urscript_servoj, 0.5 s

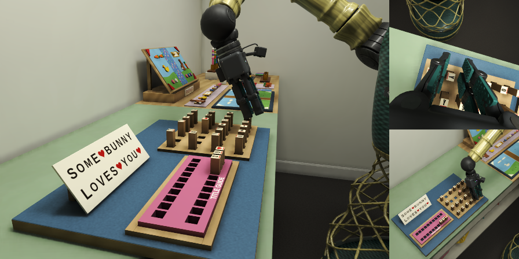R joints 130 25 46 110 -31 -63 -107, 594 -16 860, -38 18 -91, 43 90 0, 26. Torso joints 460. Camera 866 703 1036, -16 -94 -30, -99 16 1
servoj([2.2728, 0.4311, 0.8033, 1.9161, -0.5411, -1.1012, -1.8617])
rq_move(195)
set_torso([0.460])

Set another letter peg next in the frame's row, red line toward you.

servoj([2.2582, 0.4280, 0.7943, 1.9197, -0.5519, -1.0819, -1.8643])
